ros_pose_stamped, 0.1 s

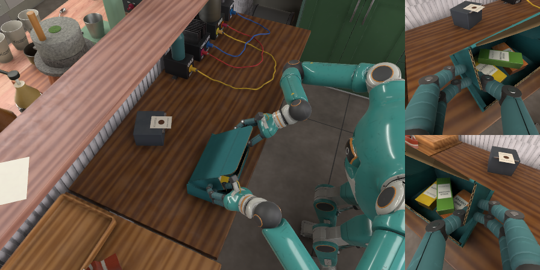R 543 17 905, 79 28 -55, 41 -90 13, 3, tips 0 -8 146, 12 16 148, -12 8 146. L 573 229 904, 66 -50 -56, -66 -74 -12, 6, tips 0 10 145, 12 -18 148, -12 -8 146. Base. Camera 500 705 1808, 15 -59 -79, -97 -25 0
right_pose: {position: {x: 0.5426, y: 0.0167, z: 0.9050}, orientation: {x: -0.853, y: -0.217, z: -0.473, w: 0.045}}
right_gripper: {position: 0.0028}
right_thumb: {thumb_x: 0.0000, thumb_y: -0.0079, thumb_z: 0.1457}
right_index: {index_x: 0.0115, index_y: 0.0158, index_z: 0.1477}
right_middle: {middle_x: -0.0115, middle_y: 0.0084, middle_z: 0.1458}
left_pose: {position: {x: 0.5726, y: 0.2291, z: 0.9042}, orientation: {x: 0.816, y: -0.341, z: 0.452, w: 0.115}}
left_gripper: {position: 0.0061}
left_thumb: {thumb_x: 0.0000, thumb_y: 0.0101, thumb_z: 0.1454}
left_index: {index_x: 0.0115, index_y: -0.0182, index_z: 0.1478}
left_middle: {middle_x: -0.0115, middle_y: -0.0080, middle_z: 0.1461}
base: {forward: 0.0000, left: 0.0000, turn_left: 0.000}

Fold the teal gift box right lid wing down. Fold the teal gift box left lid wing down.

right_pose: {position: {x: 0.5425, y: 0.0191, z: 0.9013}, orientation: {x: -0.854, y: -0.228, z: -0.465, w: 0.046}}
right_gripper: {position: 0.0000}
right_thumb: {thumb_x: 0.0000, thumb_y: 0.0019, thumb_z: 0.1410}
right_index: {index_x: 0.0115, index_y: -0.0046, index_z: 0.1402}
right_middle: {middle_x: -0.0115, middle_y: 0.0033, middle_z: 0.1433}
left_pose: {position: {x: 0.5709, y: 0.2328, z: 0.9067}, orientation: {x: 0.814, y: -0.349, z: 0.448, w: 0.117}}
left_gripper: {position: 0.0172}
left_thumb: {thumb_x: 0.0000, thumb_y: 0.0176, thumb_z: 0.1453}
left_index: {index_x: 0.0115, index_y: -0.0247, index_z: 0.1473}
left_middle: {middle_x: -0.0115, middle_y: -0.0161, middle_z: 0.1461}
base: {forward: 0.0000, left: 0.0001, turn_left: 0.000}
